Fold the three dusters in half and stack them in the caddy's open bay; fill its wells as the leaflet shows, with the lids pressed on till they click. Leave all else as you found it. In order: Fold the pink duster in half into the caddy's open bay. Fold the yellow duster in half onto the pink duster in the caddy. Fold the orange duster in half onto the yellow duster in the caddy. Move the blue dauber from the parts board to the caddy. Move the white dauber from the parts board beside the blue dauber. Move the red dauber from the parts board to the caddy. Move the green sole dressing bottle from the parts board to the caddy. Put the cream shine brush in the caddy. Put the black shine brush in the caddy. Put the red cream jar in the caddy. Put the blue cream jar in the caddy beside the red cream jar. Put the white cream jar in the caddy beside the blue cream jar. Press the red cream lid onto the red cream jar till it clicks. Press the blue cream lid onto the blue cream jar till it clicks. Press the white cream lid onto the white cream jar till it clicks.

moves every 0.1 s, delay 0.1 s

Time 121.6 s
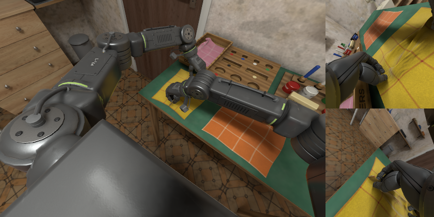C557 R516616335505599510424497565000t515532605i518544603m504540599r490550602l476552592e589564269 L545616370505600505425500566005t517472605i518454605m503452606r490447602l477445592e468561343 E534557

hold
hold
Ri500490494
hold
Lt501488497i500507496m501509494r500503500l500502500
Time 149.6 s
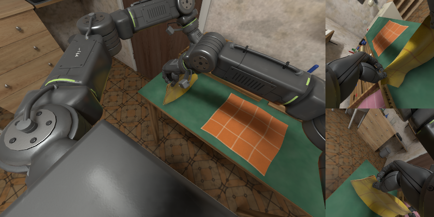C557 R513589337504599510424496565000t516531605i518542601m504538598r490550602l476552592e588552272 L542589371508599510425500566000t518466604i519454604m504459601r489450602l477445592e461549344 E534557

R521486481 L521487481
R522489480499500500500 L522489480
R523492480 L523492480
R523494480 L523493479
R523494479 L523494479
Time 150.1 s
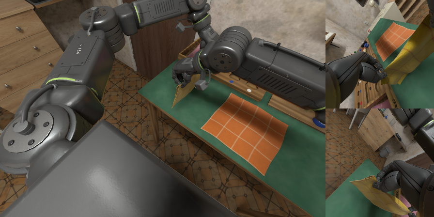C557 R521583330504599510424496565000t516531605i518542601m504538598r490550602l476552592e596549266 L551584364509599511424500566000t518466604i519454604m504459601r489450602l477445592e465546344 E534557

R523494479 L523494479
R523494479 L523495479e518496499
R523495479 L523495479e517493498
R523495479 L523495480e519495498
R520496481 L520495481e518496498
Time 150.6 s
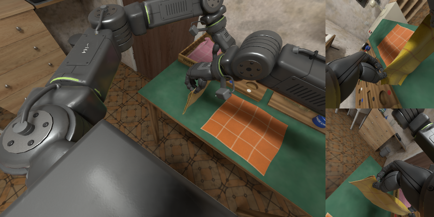C557 R531582322504599510425496565000t516531605i518542601m504538598r490550602l476552592e605549257 L560582355509599511425500566000t518466604i519454604m504459601r489450602l477445592e471545344 E534557

R516495485 L517495485
R511497490 L511497489
hold
hold
hold
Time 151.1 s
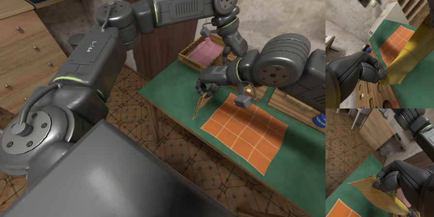C557 R537580316504599510424497565000t516531605i518542601m504538598r490550602l476552592e610549251 L566580350509599511425499566000t518466604i519454604m504459601r489450602l477445592e476543343 E534557

hold
L500499499
hold
hold
hold
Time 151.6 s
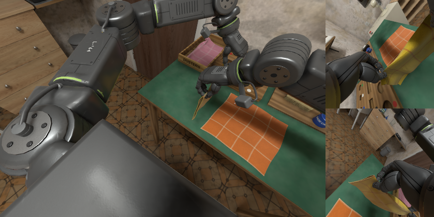C557 R537580316504599510424497565000t516531605i518542601m504538598r490550602l476552592e610549251 L567580350509599511425500566000t518466604i519454604m504459601r489450602l477445592e476543343 E534557

hold
hold
B502500500
B508500500
B517500500
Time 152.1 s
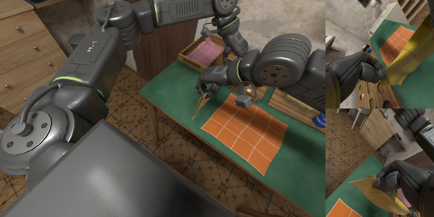C557 R537580316504599510424497565000t516531605i518542601m504538598r490550602l476552592e610549251 L567580350509599511425500566000t518466604i519454604m504459601r489450602l477445592e476543343 E534557

B526500500
B534500500
B540500500
B546500500
B551500500
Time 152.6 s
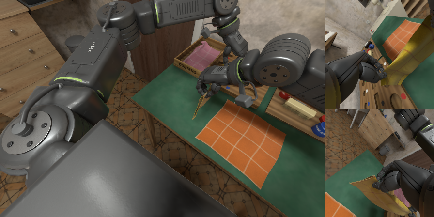C557 R537580316504599510424497565000t516531605i518542601m504538598r490550602l476552592e610549251 L567581350509599511425500566000t518466604i519454604m504459601r489450602l477445592e476543343 E534557

B555500500
B557500500
B558500500
B557500499
B555500499
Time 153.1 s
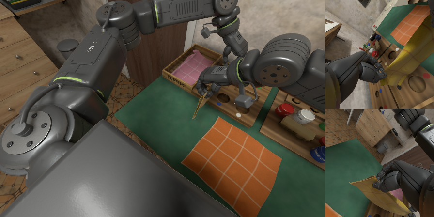C557 R537580316504599510424497565000t516531605i518542601m504538598r490550602l476552592e612549253 L567581350509599511425500566000t518466604i519454604m504459601r489450602l477445592e478543345 E534557

B552500500
B548500500
B543500500
B537500500
B529500500
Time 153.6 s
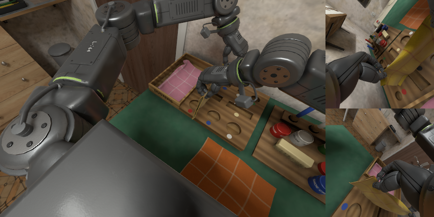C557 R537580316504599510424497565000t516531605i518542601m504538598r490550602l476552592e611549252 L566580350509599510425500566000t518466604i519454604m504459601r489450602l477445592e476543344 E534557

B520500500
B512500500
hold
hold
hold
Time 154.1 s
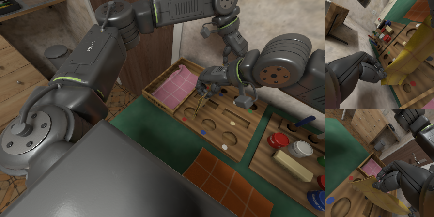C557 R537580316504599510424497565000t516531605i518542601m504538598r490550602l476552592e610549250 L566580349509599511425500566000t518466604i519454604m504459601r489450602l477445592e475543343 E534557

hold
hold
hold
hold
hold
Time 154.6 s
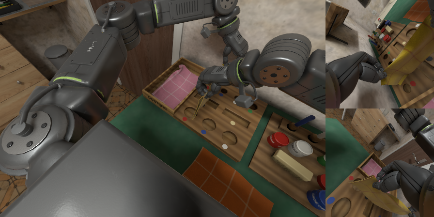C557 R537580316504599510424497565000t516531605i518542601m504538598r490550602l476552592e610549251 L567580350509599511425500566000t518466604i519454604m504459601r489450602l477445592e476543343 E534557

R497502500 L497502500
R495505502 L494505502
R491509504 L490508505
R488511506 L487511506
R486513507 L486512507
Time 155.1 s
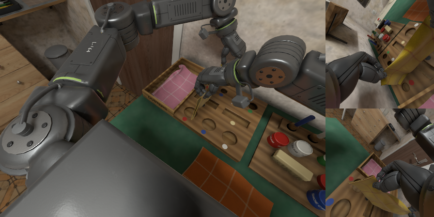C557 R536582317504599510424497565000t516531605i518542601m504538598r490550602l476552592e609550252 L565582351509599511425500566000t518466604i519454604m504459601r489450602l477445592e475544343 E534557

R486513507 L486513507
R486513507501500500500 L486512507
R486513507 L485512508
R486512508 L485512508
R486512509 L485512509
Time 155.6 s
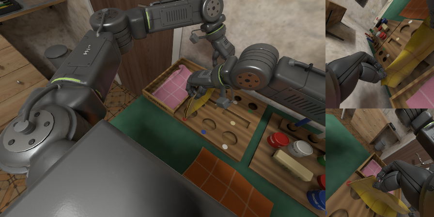C557 R530587320504599510424497565000t516531605i518542601m504538598r490550602l476552592e605553257 L559587354509599511425500566000t518466604i519454604m504459601r489450602l477445592e470547344 E534557

R486511509 L486512509501500499500
R486512509 L486511509
R486511510501500501500 L486510509
R486511510 L486510509501500499500e490502500
R486510510 L486511510e492502500
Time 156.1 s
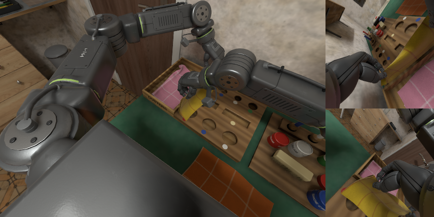C557 R524592325504599510424496565000t516531605i518542601m504538598r490550602l476552592e601556262 L554592359510599511425500566000t518466604i519454604m504459601r489450602l477445592e465550344 E534557

R486510510 L486511510502500499500e492505500
R487511510501500500500 L486511510e493506500
R487512509501500501500 L486511510
R487512509502500501500 L487512509
R488512509 L487513509
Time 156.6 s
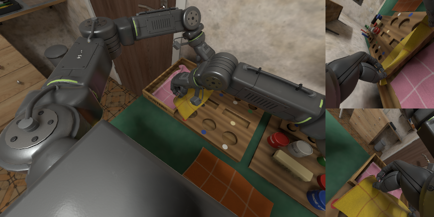C557 R518598330503599511424495565000t516531605i518542601m504538598r490550602l476552592e594560266 L547598364511599513424500566000t518466604i519454604m504459601r489450602l477445592e460552344 E534557

R488513508502500501500 L488513509
R488514508 L488513509
R488514508501500502500 L488513509
R488514509501500502500 L488513509
R488513509502500502500 L487512509
